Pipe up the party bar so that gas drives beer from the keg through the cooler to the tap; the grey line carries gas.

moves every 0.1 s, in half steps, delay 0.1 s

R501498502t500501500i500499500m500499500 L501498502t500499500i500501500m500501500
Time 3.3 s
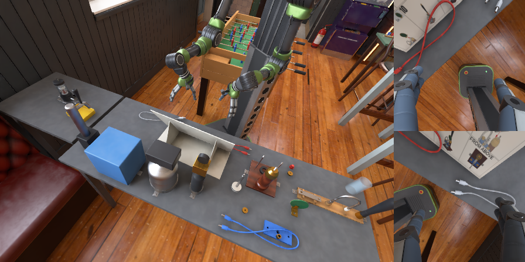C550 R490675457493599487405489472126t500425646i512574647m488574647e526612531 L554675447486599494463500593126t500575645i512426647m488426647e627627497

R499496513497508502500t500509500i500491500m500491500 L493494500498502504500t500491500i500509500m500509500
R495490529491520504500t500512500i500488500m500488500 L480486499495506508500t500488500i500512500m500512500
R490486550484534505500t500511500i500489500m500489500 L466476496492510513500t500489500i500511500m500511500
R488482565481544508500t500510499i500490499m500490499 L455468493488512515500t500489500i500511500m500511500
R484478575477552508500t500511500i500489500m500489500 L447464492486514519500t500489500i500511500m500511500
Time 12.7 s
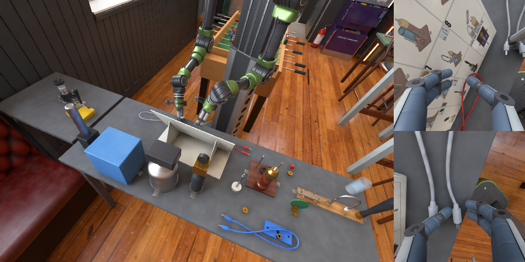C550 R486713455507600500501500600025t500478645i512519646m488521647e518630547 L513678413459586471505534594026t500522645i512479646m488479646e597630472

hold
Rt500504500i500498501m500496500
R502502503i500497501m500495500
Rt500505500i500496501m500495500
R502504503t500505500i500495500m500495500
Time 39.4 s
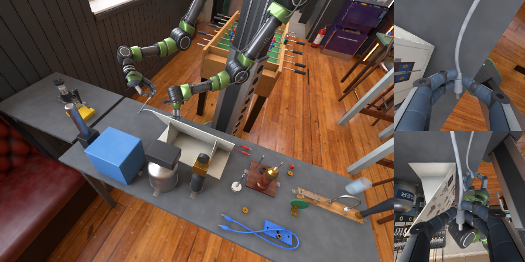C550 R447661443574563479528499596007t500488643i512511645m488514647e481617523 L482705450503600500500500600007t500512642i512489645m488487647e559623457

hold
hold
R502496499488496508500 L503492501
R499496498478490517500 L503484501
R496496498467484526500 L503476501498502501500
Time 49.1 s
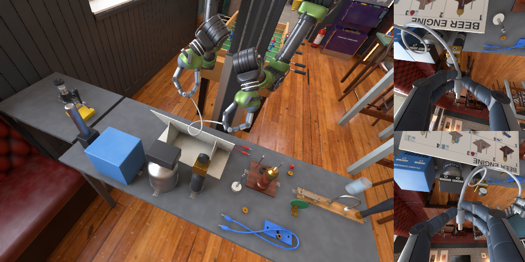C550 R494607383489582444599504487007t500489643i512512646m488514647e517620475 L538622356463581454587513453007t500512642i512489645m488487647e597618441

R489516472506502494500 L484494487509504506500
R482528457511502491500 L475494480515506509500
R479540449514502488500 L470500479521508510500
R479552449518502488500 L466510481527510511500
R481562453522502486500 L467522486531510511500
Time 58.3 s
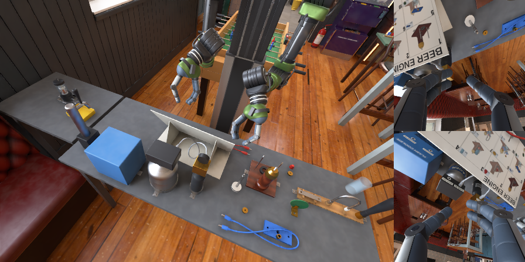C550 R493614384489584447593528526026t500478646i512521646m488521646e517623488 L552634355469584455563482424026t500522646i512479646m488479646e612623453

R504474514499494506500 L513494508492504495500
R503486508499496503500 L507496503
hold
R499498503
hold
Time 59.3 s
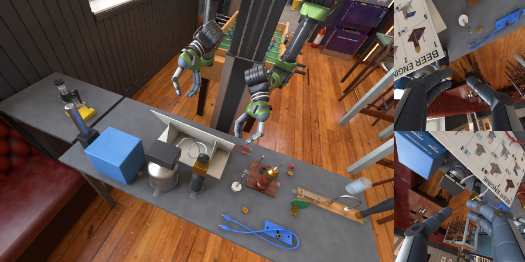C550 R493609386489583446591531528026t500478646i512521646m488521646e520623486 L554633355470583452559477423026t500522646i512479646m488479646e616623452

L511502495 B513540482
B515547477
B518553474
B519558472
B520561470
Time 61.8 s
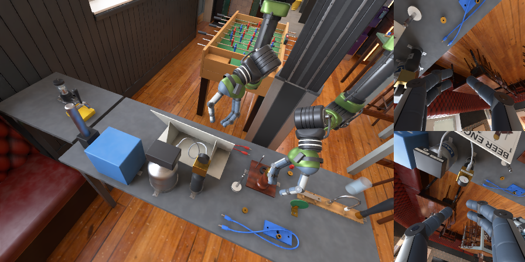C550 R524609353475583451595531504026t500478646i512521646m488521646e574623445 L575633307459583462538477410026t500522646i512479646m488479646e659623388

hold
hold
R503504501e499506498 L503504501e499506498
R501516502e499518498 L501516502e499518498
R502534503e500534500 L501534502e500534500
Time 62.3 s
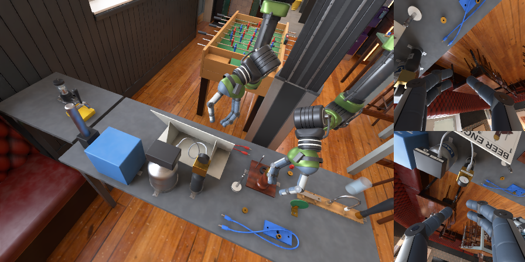C550 R524610353475583451595531504026t500478646i512521646m488521646e574624445 L575634307459583462538477410026t500522646i512479646m488479646e659624388

R502550503e501546504 L501550502e501546502
R501560502e502552506 L501560502e503552501
R501560502e502554506 L501560502e503552501
R501556502e501552502 L501556502e500552500
R501550502e499552498 L501550502e500552500
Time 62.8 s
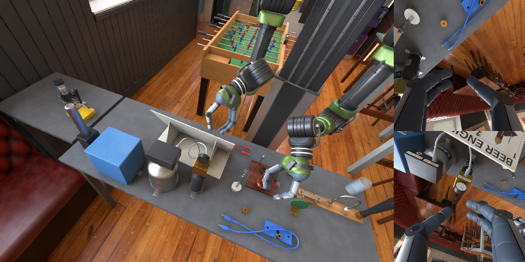C550 R524623353475583451595531504026t500478646i512521646m488521646e574635447 L575647307459583462538477410026t500522646i512479646m488479646e659635388

R501550502e499552498 L501548502e499552498
R501550502e499552498 L501548502e499552498
R501550502e499552498 L501550502e499552498
R501548502e499552498 L501548502e499552498
R501544502e498550494 L501544502e497552499
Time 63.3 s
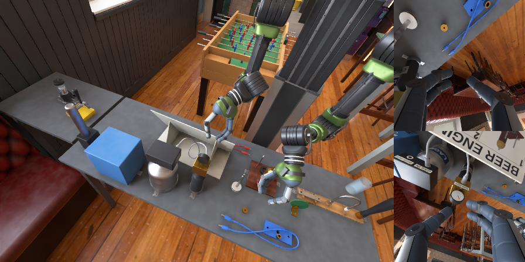C550 R524634353475583451595531504026t500478646i512521646m488521646e574646447 L575658307459583462538477410026t500522646i512479646m488479646e659646388

R501532502e498546489 L501532502e495548496
hold
hold
L502500503
R502500503
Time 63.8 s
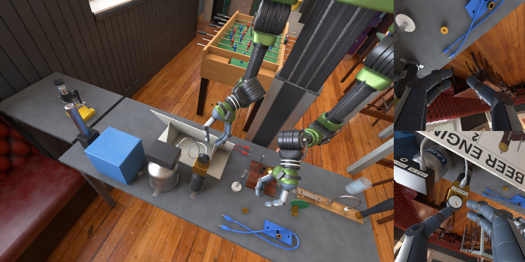C550 R524638353475583451595531504026t500478646i512521646m488521646e574652445 L575662307459583462538477410026t500522646i512479646m488479646e658652388

hold
L501500502
R504500499501498502500 L497504499501502497500
R515500490503494505500 L485520491501510490500
R526500478507486507500 L469540482501520480500
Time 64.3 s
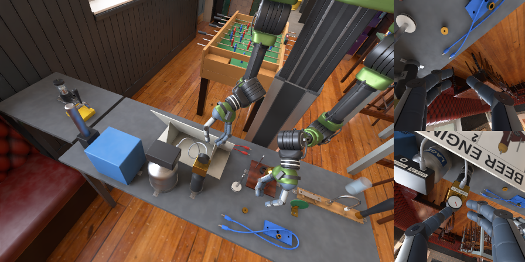C550 R525638353475584451595532506026t500478646i512521646m488521646e574652445 L574663307460584463536477410026t500522646i512479646m488479646e658652387

R538504463510478512500 L453560471504530469500
R546510453514468517500 L441572464506538462500
R549526444519460521500 L433578460510542457500
R547540441523454524500 L431576459515544457500
R537556443523450524500 L434570462519544456500
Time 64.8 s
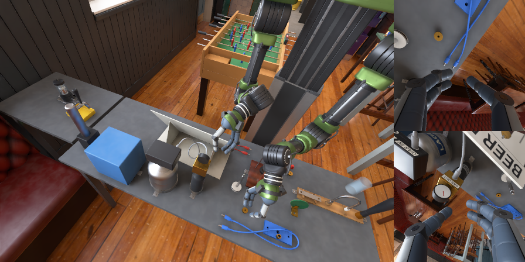C550 R534642342475586456585541532026t500478646i512521646m488521646e575651442 L562679300477595477503477403026t500522646i512479646m488479646e644649377

R525568450521448522500 L441562464521542460500
R513578461520450520500 L450556471520538465500
R503582472518454517500 L460552476519532471500
R496580483514460515500 L472552483515524479500
R493572490510466512500 L481550489512516485500
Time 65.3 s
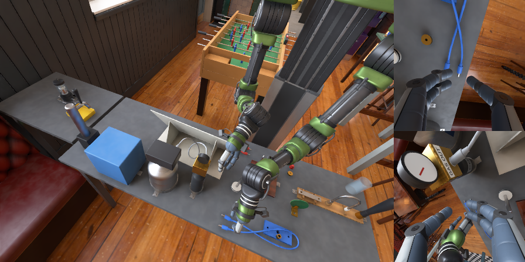C550 R537659333477589461561545566026t500478646i512521646m488521646e575652445 L551692293499600496473496404026t500522646i512479646m488479646e627639364

R492560495509474511500 L488548496508510490500
R492550498507478507500 L494542499504506495500
R493540500506484506500 L497536499502504499500
R494530502505488504500 L500530500
R497516502
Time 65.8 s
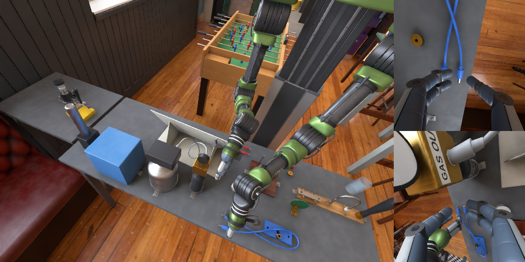C550 R535670333478590462547543577026t500478646i512521646m488521646e575652448 L549702292503600499468501405026t500522646i512479646m488479646e623635361

L501506502500500500500
hold
hold
L501500502
L499510496
L497520492499500498500
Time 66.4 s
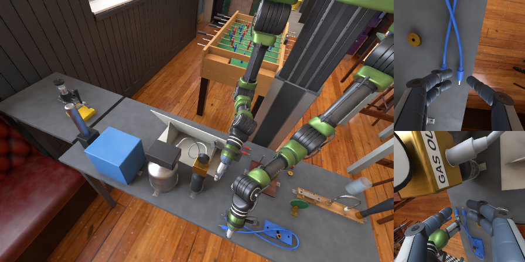C550 R535671333478590463546543578026t500478646i512521646m488521646e575652448 L549703292504600500468501405026t500522646i512479646m488479646e622635360

L497528492
L499532496
L502530499
L503526501
L502520503
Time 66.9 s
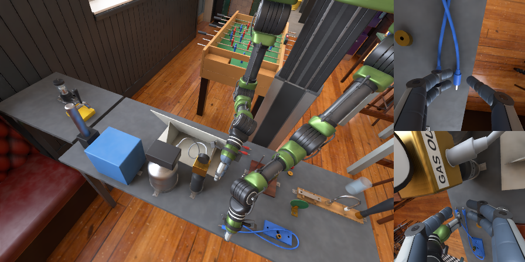C550 R534671333478590463546543578026t500478646i512521646m488521646e575652448 L549709291504600499468501405026t500522646i512479646m488479646e620633358

L501516502
R503500501 L500508500
L501504497
L499502496
R501498502 L498502494
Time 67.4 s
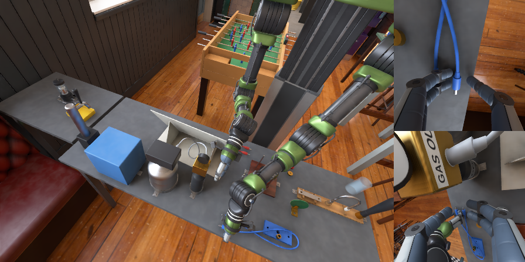C550 R535671333478590463546543578026t500478646i512521646m488521646e575652448 L549712291504600499468501405026t500522646i512479646m488479646e619631357

L499502496
L499502496
hold
hold
hold
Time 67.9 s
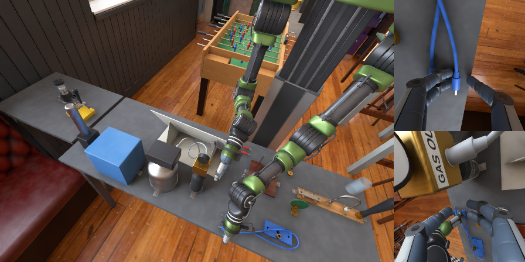C550 R535671333478590463546543578026t500478646i512521646m488521646e575652448 L548713289504600499468501405025t500522646i512479646m488479646e617630356

Lt500496500i500504500m500504500
Lt500495500i500505500
Lt500495500m500505500
Lt500495500i500505500m500505500
Lt500496500i500505500m500505500
Lt500499500i500501500m500501500
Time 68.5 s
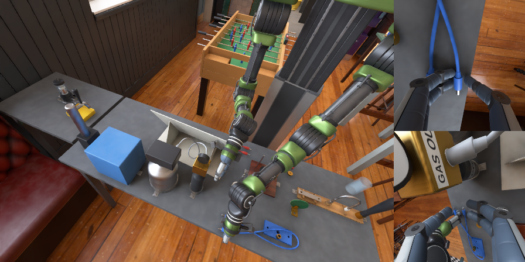C550 R535671333478590463546543578026t500478646i512521646m488521646e575652448 L548713289504600499468500405014t500516646i512485647m488484647e617630356

Lt500491497i500506498m500506498
Lt500483492i500512495m500512495
Lt500478489i500516493m500516493
Lt500480490
Lt500482491
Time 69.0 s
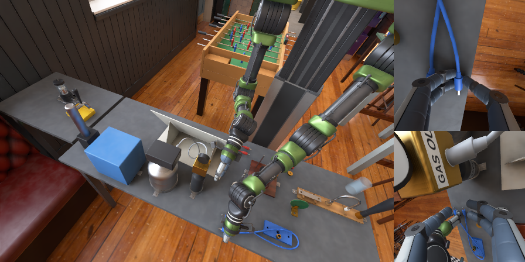C550 R535671333478590463546543578026t500478646i512521646m488521646e575652448 L548713289504600499468501405009t500512644i512487646m488486646e617630356

Lt500481491
Lm500516493
hold
R504498499 L503496501501500502500
R511500488501502504500 L507484503502500506500
R520502475504504509500 L510466505504500514500
R528508458507508510500 L516446506507500522500
R531514449509508511500 L520426506510500529500
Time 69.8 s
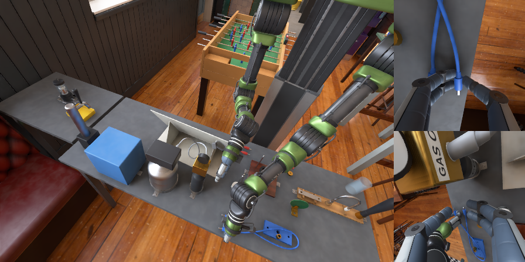C550 R536671330475590464546544577026t500478646i512521646m488521646e575652444 L549710290499600501468501405008t500512644i512487646m488486646e623635358

R528524441512506504500 L528410506514500536500
R521536441514504496500 L535400503516500542500
R517550449517500486500 L542394494515500545500
R518560457517496479500 L550394484515500545500
R524564460520494475500 L555400474516500542500
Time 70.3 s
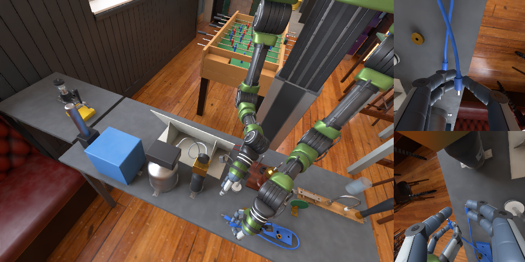C550 R541679318475594475549534580026t500478646i512521646m488521646e574648429 L555690290471595510468500405008t500512644i512487646m488486646e639643363

R534564457522492476500 L559408469516500540500
R541560449525490476500 L556420468514500536500
R543554446525490479500 L552430473512500533500
R541548449522492483500 L546440482510500529500
R534544457518494488500 L541446490509500525500
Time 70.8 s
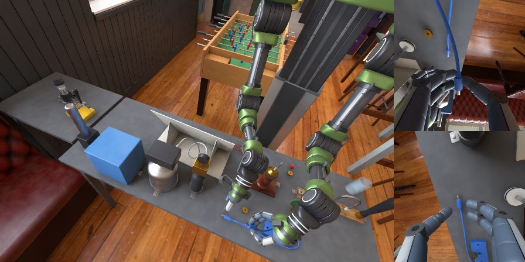C550 R549693307493599491548511587026t500478646i512521646m488521646e572641412 L566671283445582519468501405008t500512644i512487646m488486646e647645361

R527540468515494490500 L535454499508500523500
R519538478509496492500 L531460504507502522500
R511532488 L524468508505502518500
R507526496502500496500 L520474509504502514500
L512484507504500509500
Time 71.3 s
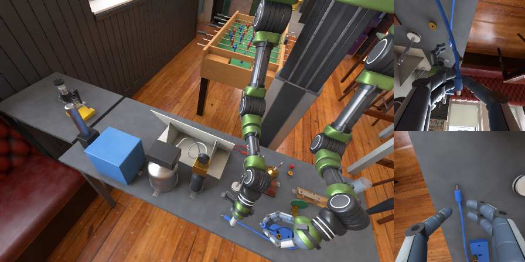C550 R554702301499600500545500589026t500478646i512521646m488521646e572634402 L573662283433570524467501406008t500512644i512487646m488486646e652646362

R501506502500500500500
R499500503
hold
hold
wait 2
R499496503 L498496504
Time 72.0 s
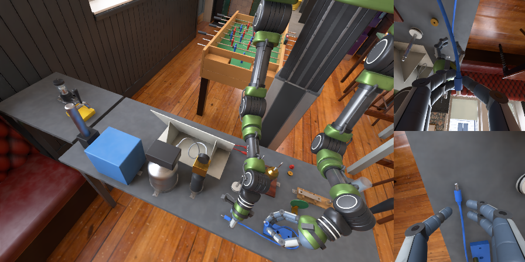C550 R555703301500600501545500589026t500478646i512521646m488521646e572634402 L574661283431568525467501406008t500512644i512487646m488486646e653647362

hold
hold
hold
R493506504500496500500
R488516508500492500500
R487524509
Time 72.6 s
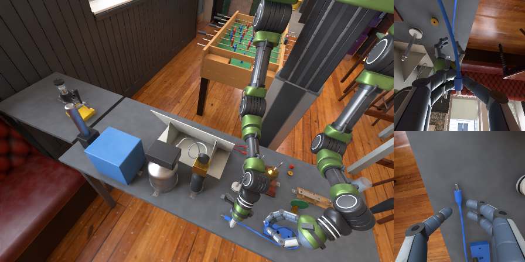C550 R554704301500600501543500590026t500478646i512521646m488521646e571634402 L574661283431568525467501406008t500512644i512487646m488486646e653647362

R490530507500494500500
R494532506
R498528504
R499524503
R499520503
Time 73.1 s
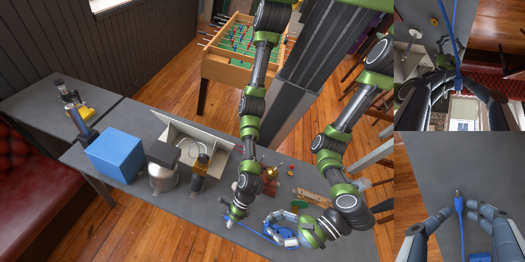C550 R552711302499600501541499591026t500478646i512521646m488521646e570633401 L574661283431568525467501406008t500512644i512487646m488486646e653647362

R499516503
R499512503
R499508503
Rt500499500
hold
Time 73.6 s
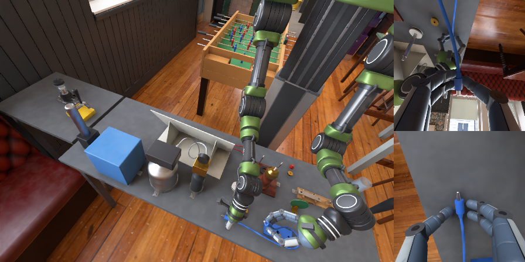C550 R552713301499600500541500591025t500479645i512521646m488521646e570632400 L574661284431568525467501406008t500512644i512487646m488486646e653647362

Rt500498500
hold
Rt500503501i500497501m500497501
Ri500496501m500491501
Rt500504500m500496500
Rt500506500i500494500m500494500
Rt500504500i500497500m500498500
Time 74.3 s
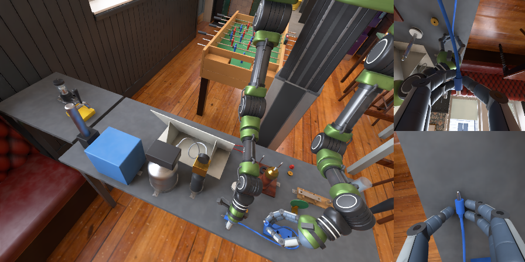C550 R552713301499600500541500591018t500482646i512518647m488516647e570632400 L574661283431568525467501406008t500512644i512487646m488486646e653647362

Rt500516493i500486495m500486495
Rt500531482i500473488m500474488
Rt500533478i500471485m500472485
R501504504t500526485i500476489m500477489
Rt500522489i500479491m500480491
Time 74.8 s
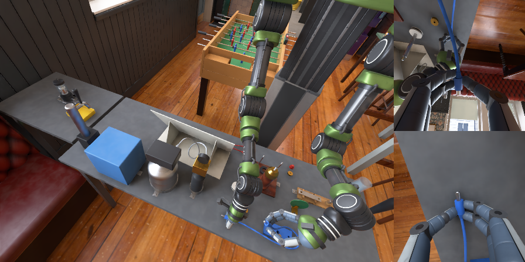C550 R553713301500600501541500591007t500489643i512514646m488512646e570632399 L574661283431568525467501406008t500512644i512487646m488486646e653647362

Rt500523487i500477490m500478490
Rt500524487
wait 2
R499486506500502500500 L501484504494496494500
R498468504498506501500 L502468506488490489500
R494442502492518503500 L501450509482482480500
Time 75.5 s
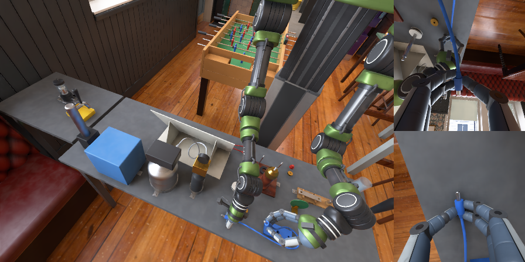C550 R552712302499600501542499591007t500489643i512514646m488512646e570633401 L574659283432570521469499405008t500512644i512487646m488486646e652647363

R491428501488530503500t500523488i500478490m500479490 L502438511480478477500
R486426500482544502500 L505434511480476477500
R483432499479554501500t500522488i500479490m500480490 L504434509480478480500
R481440496476560499500 L503442508482480483500
R481448493475564498500 L502448506486482485500
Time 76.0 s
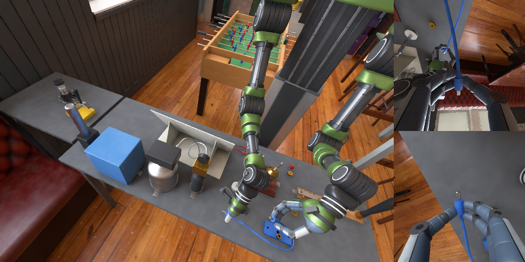C550 R549697301497599488569511572007t500489643i512514646m488512646e572637406 L575646284442582500484489402008t500512644i512487646m488486646e649647365

R478456493473564496500 L503454505488484489500
R480458494472564494500 L503456505491486489500
R478462495473564491500 L503458505492488491500
R480464494472564490500 L503460505493488493500
R480466494472564487500 L502462506493490493500
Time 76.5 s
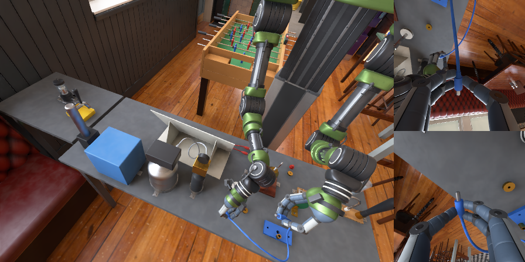C550 R545688298492595471594516528007t500489643i512514646m488512646e573637406 L576637285449585488494482402008t500512644i512487646m488486646e645646364

R480468494471562485500 L502464506493490493500
R478466495472562483500 L503464505494490494500
R478466495471562481500 L503464505494490494500
R478466495471560478500 L503464505494490494500
R478466495470560476500 L503464505495490496500
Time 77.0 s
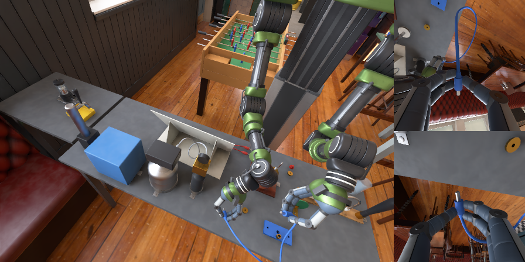C550 R540681296487589456598504480007t500489643i512514646m488512646e572636404 L577630285454587480500478403008t500512644i512487646m488486646e642644362

R478464495471558474500 L503462505495490496500
R478462495470558472500 L503462505497490495500
R476462496471556471500 L503462505497490495500
R476460496470556469500 L503462505497490495500
R477460498470554469500 L503462505498490497500
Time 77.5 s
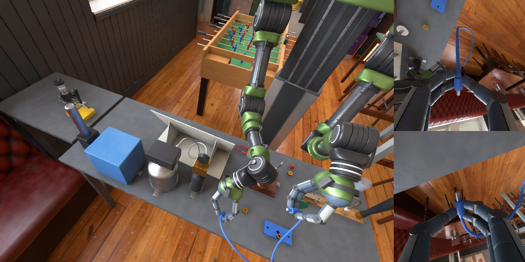C550 R535673295483581443579476443007t500489643i512514646m488512646e570634402 L577622285459587474507475404008t500512644i512487646m488486646e637642360

R478458500471554466500 L503464505498492497500
R477456501470554465500 L503464505498492497500
R477456501472552464500 L503464505496490498500
R478456503470550462500 L502464506497490499500
R476454504472550461500 L502466506497490499500
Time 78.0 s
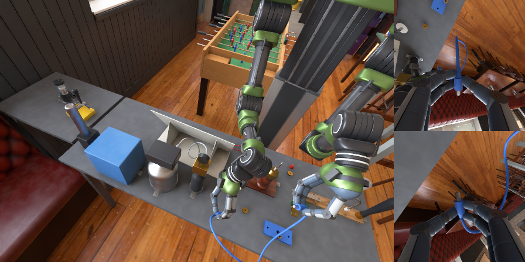C550 R530664294478572434541445427007t500489643i512514646m488512646e566633401 L578614285462587470513473405008t500512644i512487646m488486646e633639357

R476452506471550459500 L502468506499492498500
R476450506471550459500 L501468504499492498500
R478452510470548458500 L501468504499490498500
R477452513472546456500 L500470507498490501500
R478450514473546455500 L500472507498490501500
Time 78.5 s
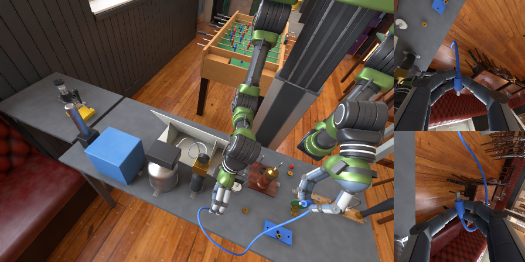C550 R525654295474564428494424435007t500489643i512514646m488512646e561633402 L578608286465587466520472406008t500512644i512487646m488486646e628636355

R476448518473546455500 L500474507499492503500
R478448521474546453500 L497476507499492503500
R479450526476544451500 L497478507499492503500
R479450530477544450500 L495480508499492503500
R480450535480544451500 L495480508499492503500
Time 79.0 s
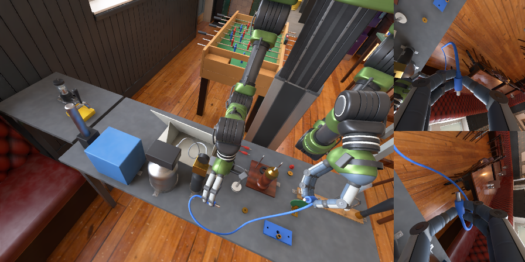C550 R519643299471560426448425460007t500489643i512514646m488512646e556634406 L577603287465586464526472408008t500512644i512487646m488486646e625634354

R480452539482546450500 L494482509499490503500
R481452544483546449500 L495484510499490506500
R483454547486546449500 L495486510499492506500
R483454551488546448500 L494486509499492506500
R483454554491546449500 L494488509499492506500
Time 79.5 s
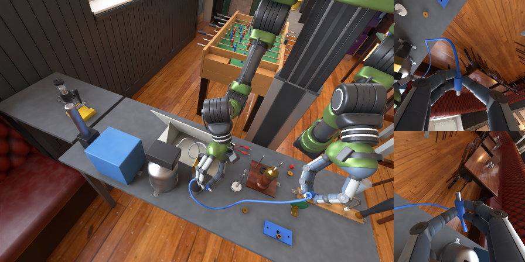C550 R515633308469563429414449492007t500489643i512514646m488512646e552636410 L576600288464585461533472410008t500512644i512487646m488486646e622632354

R482456557492546451500 L494490509501492504500
R484458560494548451500 L494490509501494504500
R486460559495548453500 L494490509500494507500
R488462558496546457500 L494492509500494507500
R488466555499542462500 L495494508499494506500
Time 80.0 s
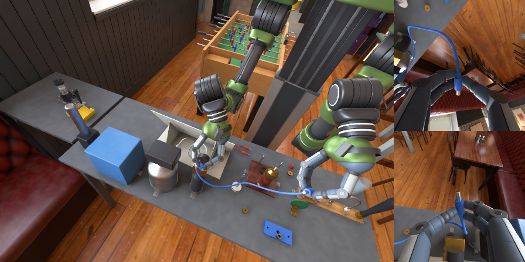C550 R512624321470572437405483527007t500489643i512514646m488512646e549637415 L574598290462583459539474412008t500512644i512487646m488486646e620631355

R491470551500538467500 L494496506501494504500
R493474545500534471500 L496496505501496504500
R495480539501528476500 L496496505501496504500
R496482534501524480500 L499496506
R495484529502520484500 L499496506499498503500
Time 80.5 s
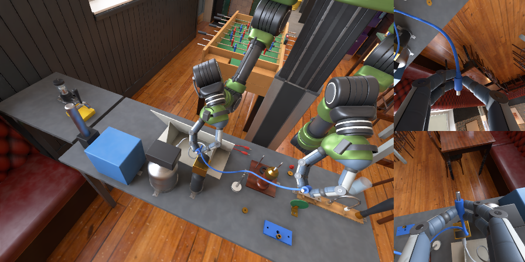C550 R510619330471578445413503549007t500489643i512514646m488512646e547638418 L573597291461582458543475413008t500512644i512487646m488486646e619631356

R496488524502518489500
R498492516 L499498503
R500496507501506497500
R502498503
hold
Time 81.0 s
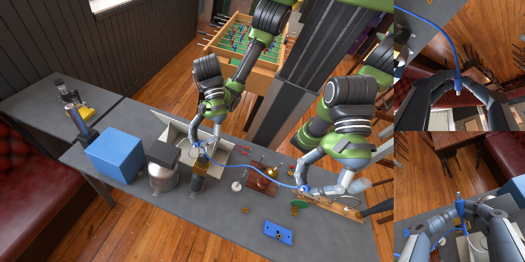C550 R509618333471580448418507556007t500489643i512514646m488512646e546638418 L572597291461581457543476413008t500512644i512487646m488486646e619631356

hold
hold
hold
R504498499 L506498501
hold
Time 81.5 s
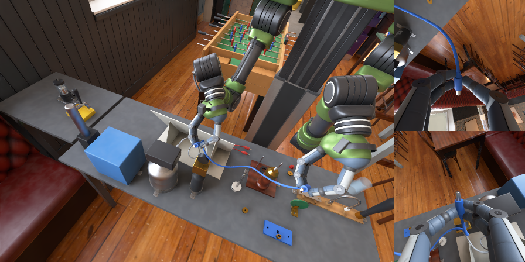C550 R509618333471580448418507556007t500489643i512514646m488512646e546638418 L572597291461581457543476413008t500512644i512487646m488486646e619631356

hold
hold
hold
R502494503 L502496503
R502484503e499486498 L502484503e499486498
R501468502e499470498 L502468503e499470498
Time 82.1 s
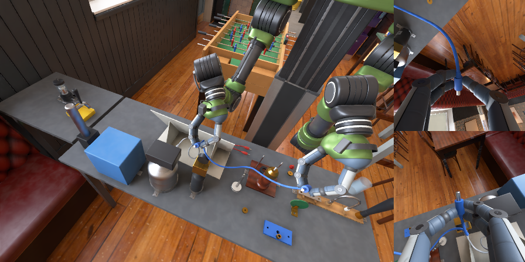C550 R509617333471580448418507556007t500489643i512514646m488512646e546638418 L572596291461582457543476413008t500512644i512487646m488486646e619631356

R501452502e498454497 L501452502e498452497
R504438502e494444494 L504438502e494444494
R504436502e494444494 L504436502e494442494
R503442501e497446495 L504442502e497444495
R501448502e499448498 L501448502e499448498
